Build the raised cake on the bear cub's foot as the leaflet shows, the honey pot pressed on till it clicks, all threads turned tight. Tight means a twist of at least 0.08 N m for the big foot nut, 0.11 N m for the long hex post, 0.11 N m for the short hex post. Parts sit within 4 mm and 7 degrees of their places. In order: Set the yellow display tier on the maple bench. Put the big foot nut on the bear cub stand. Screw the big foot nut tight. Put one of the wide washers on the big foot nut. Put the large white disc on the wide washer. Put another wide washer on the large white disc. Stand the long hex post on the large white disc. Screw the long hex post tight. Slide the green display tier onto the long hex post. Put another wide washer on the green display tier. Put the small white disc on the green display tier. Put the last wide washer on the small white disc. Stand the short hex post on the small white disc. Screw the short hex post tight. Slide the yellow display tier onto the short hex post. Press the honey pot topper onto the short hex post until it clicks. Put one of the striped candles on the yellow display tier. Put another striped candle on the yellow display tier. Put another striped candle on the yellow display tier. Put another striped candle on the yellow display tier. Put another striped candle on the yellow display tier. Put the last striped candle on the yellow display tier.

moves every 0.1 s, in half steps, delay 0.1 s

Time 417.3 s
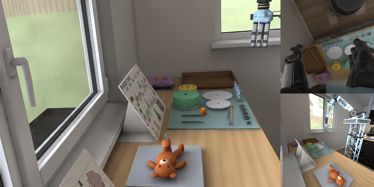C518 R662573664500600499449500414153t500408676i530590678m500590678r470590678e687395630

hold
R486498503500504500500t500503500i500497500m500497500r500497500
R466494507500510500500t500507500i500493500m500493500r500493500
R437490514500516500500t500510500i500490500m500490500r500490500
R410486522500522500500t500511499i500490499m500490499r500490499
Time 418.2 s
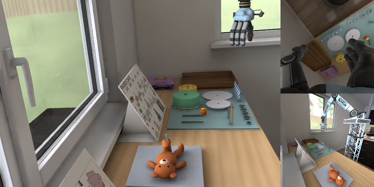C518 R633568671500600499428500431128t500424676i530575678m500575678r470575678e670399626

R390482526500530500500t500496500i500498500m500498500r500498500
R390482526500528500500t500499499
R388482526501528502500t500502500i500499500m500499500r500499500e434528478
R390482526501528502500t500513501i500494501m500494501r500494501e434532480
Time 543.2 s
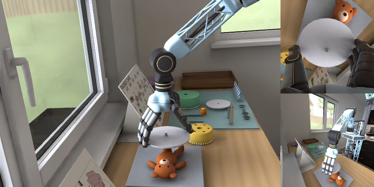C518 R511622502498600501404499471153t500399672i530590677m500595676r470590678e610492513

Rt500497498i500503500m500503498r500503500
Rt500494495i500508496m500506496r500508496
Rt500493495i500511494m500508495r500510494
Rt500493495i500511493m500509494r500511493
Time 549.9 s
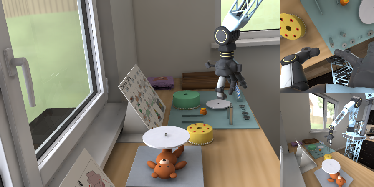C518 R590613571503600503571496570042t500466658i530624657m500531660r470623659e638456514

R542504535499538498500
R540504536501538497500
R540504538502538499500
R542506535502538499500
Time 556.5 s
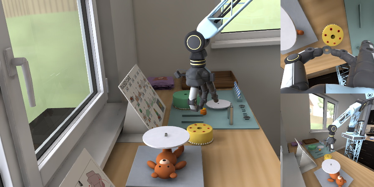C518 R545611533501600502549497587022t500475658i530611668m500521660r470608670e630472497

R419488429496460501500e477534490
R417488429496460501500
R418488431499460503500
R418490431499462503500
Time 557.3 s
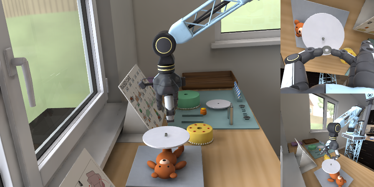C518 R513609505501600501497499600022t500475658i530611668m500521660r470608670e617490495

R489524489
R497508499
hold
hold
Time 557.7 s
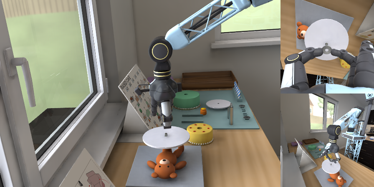C518 R511612503500600500494500600022t500475658i530611668m500521660r470608670e616492495

hold
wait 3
R502512499
R502524499
R502532499499500498500
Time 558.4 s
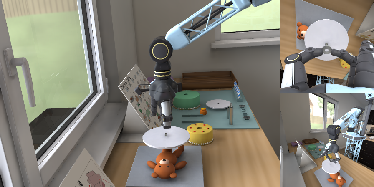C518 R512613503500600500495500600022t500475658i530611668m500521660r470608670e615493495

R502532499
R502528499
R502522499
R500516500
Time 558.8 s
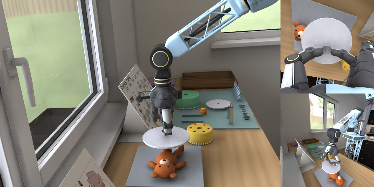C518 R512620503501600500495500600022t500475658i530611668m500521660r470608670e614497495

R501514502
R500512500
R500510500
R500506500
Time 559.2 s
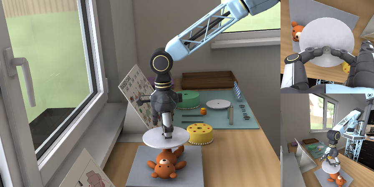C518 R512623503501600500495500600022t500475658i530611668m500521660r470608670e613498495

hold
hold
Rt500502500m500496498
Rt500501500m500499499r500501500
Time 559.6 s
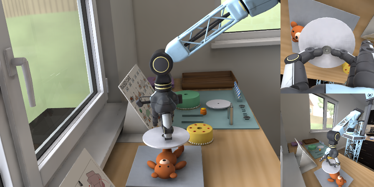C518 R512623503500600500495500600022t500475658i530611668m500521660r470608670e613498495

Rt500499500m500501500
hold
Rt500498500m500502500
Rt500498500
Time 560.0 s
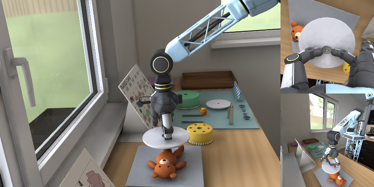C518 R512623503500600500495500600024t500475658i530611668m500522660r470609670e613498495

Rt500496500m500504500
Rt500492501i500505497m500507500r500505497
Rt500493500i500507494m500508500r500510493
Rt500494501i500510492r500512491
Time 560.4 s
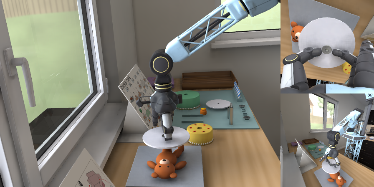C518 R512623503500600500495500600035t500469658i530613667m500528660r470613667e613498495

Rt500496501i500509492
Rt500498500i500509493r500507494
Ri500509492
Ri500509492r500503497
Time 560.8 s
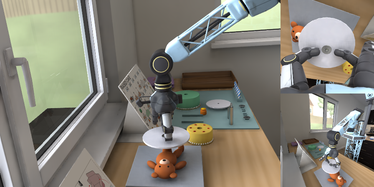C518 R512623503500600500495500600041t500466658i530619662m500531660r470623659e613498495

Rt500501500i500505496
Ri500504496
Ri500502498r500504497
hold
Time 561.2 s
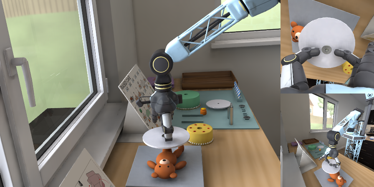C518 R512623503500600500495500600041t500467658i530624657m500531660r470622660e613498495

Rm500500501r500503497
R501496502
R503480503500498500500
R510464509500494500500e514474497
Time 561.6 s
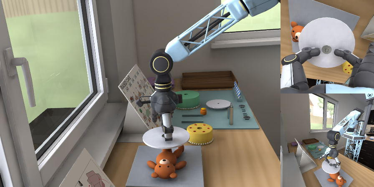C518 R512622503501600500494500600041t500467658i530625657m500531661r470625657e613497495

R528464523500482500500
R547476538502470499500
R557488549502464499500
R558494550503462501500
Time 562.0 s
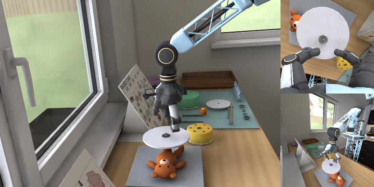C518 R520617510500600500476500597041t500467658i530625657m500531661r470625657e618487498

R558496550503462501500
R559498548502462499500
R560496550502462499500
R560496550500462500500
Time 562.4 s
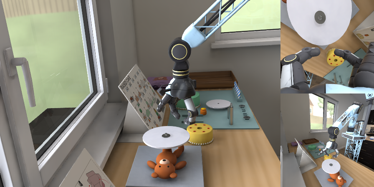C518 R532616520499600501450498587041t500467658i530625657m500531661r470625657e623475504

R557496549502462499500
R557498549502462499500
R557498549502462499500
R558496550500464500500
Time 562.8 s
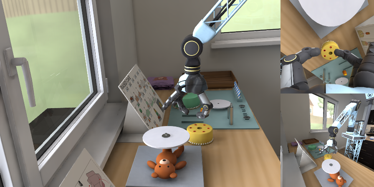C518 R544616530498600502428498569041t500467658i530625657m500531661r470625657e628466513

R560498550500464500500
R560498550502462499500e524468540
R557498549502462499500e524468540
R558496550500462500500e524468546
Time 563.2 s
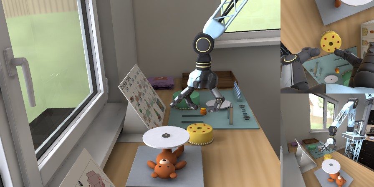C518 R556615540497600502412497547041t500467658i530625657m500531661r470625657e633459523

R558498550500462500500e524470551
R558498550500462500500
R559498548500464500500
R560498550500464500500
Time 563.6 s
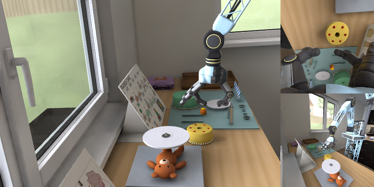C518 R568615551496600500402496521041t500467658i530625657m500531661r470625657e638453534

R558496550501462502500
R558498550502462499500
R558498550500462500500
R558500550500462500500
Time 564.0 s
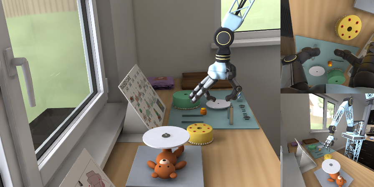C518 R580614561496600500400496493041t500467658i530625657m500531661r470625657e644448545

R559500552500464500500
R557504547500466500500
R541518533500474500500
R526530522500484500500
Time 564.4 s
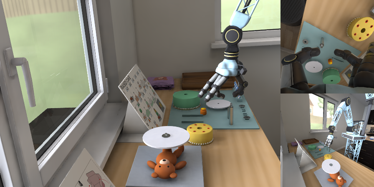C518 R591616570495600498405495469041t500467658i530625657m500531661r470625657e649445556

R510526509
hold
hold
R502500499500500500500
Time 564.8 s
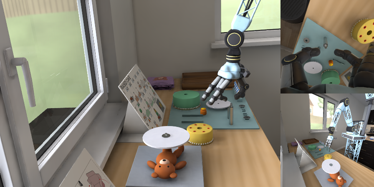C518 R592619571495600498406495466041t500467658i530625657m500531661r470625657e647447559

R500500500
hold
hold
hold
R501516502t500502500m500498500
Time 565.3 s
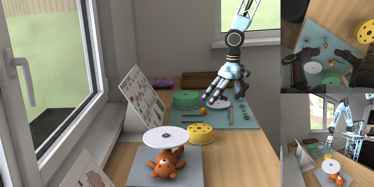C518 R592619571495600498406495466041t500467658i530625657m500531661r470625657e647447559

R503532503500498500500t500506500m500494500
R503546503
R501546502m500494500
R500544500t500503500
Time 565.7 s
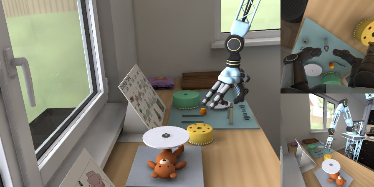C518 R593627572495600498406495465030t500472658i530625657m500525661r470625657e642452561

R498540501t500502500
R500530500t500499499i500499501m500497499r500499501
R500518500t500501498i500493506m500495497r500493506
Rt500501500i500500499m500500499r500501500
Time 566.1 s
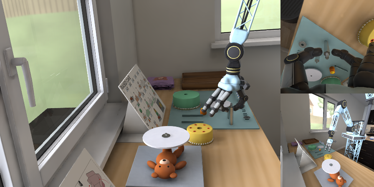C518 R592634572495600498406495465025t500473658i530623658m500521660r470623658e637456563

Ri500501499
hold
Rt500501500m500502501
Rt500502500m500499501
Rt500505500m500496501
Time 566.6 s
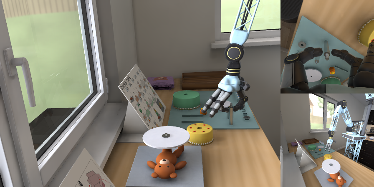C518 R592634572495600498406495465025t500474658i530625657m500523660r470625657e637456563

Rt500505500
Rt500505500m500495500
Rt500504500m500495500
Rt500503500m500495500
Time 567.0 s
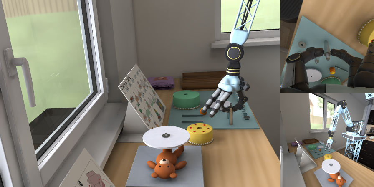C518 R592634572495600498406495465015t500480658i530624657m500517661r470625656e637456563

Rt500499499m500498499r500500501
Rt500502498i500496503m500495497r500496504
Rt500505496i500493506m500491494r500493506
Rt500506496i500493506m500490494r500491508
Rt500507497i500492506m500489495r500492507
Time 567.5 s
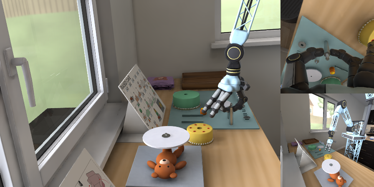C518 R592634572495600498406495465013t500480657i530620661m500515659r470620661e637456563

Ri500492506r500492506
Ri500492506r500492506
Ri500492505r500494504
Ri500492505
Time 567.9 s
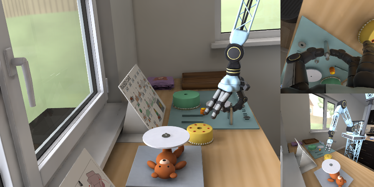C518 R592634572495600498406495465012t500480657i530611668m500515660r470609670e637456563

Ri500492505
R502488499i500492505
R500474500i500493504
R497460497500496500500
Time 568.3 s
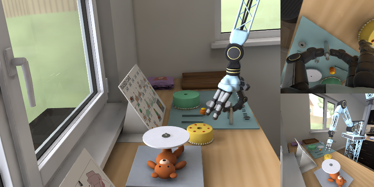C518 R592632572495600498406495465012t500480657i530602674m500515660r470604673e638455562

R490454491500492500500
R474456478500480500500
R460464464499468498500i500498500
R450474459499462498500
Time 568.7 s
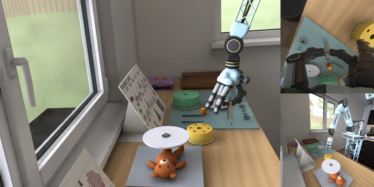C518 R589624569495600498410495456012t500480657i530598675m500515660r470604673e643451560

R449478457500462500500i500498501e492502479
R451480457500462500500i500498501e490504480
R450480455501462502500e490506487
R449480457500462500500
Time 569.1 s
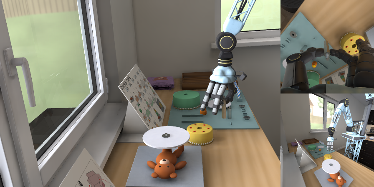C518 R579619560497600497426495433012t500480657i530596676m500515660r470604673e641451556

R449480457500462500500
R449480457500462500500
R451482457500462500500
R451480457498462501500
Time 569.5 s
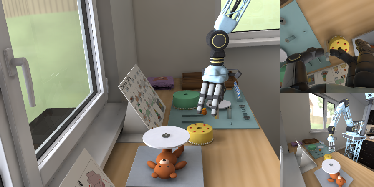C518 R568615551498600496447495415012t500480657i530595676m500515660r470604673e638453555

R450480459499462503500
R450480459501462502500
R451480457500462500500
R451480457500462500500
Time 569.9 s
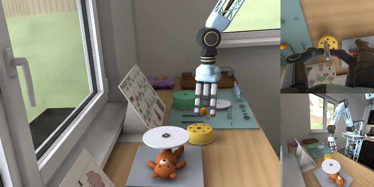C518 R558612542499600495473495404012t500480657i530595676m500515660r470604673e635456555

R449480457500462500500
R451480457500462500500
R449480457498462501500
R451480457499462503500
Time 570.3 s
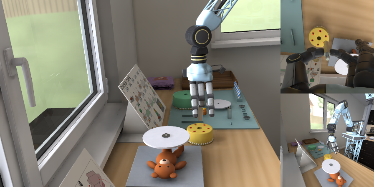C518 R548608532501600495500495400012t500480657i530595676m500515660r470604673e630461555

R450480459501462502500
R450480455501462502500
R450482455500462500500
R450484459500462500500
